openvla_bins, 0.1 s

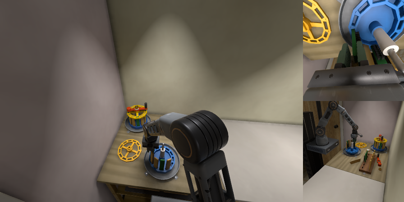R -3 298 677, 0 82 58, 99 6 -9, 19. Base. Camera 769, 0 -81 -59

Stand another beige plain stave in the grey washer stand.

128 128 128 128 128 128 52 128 128 128
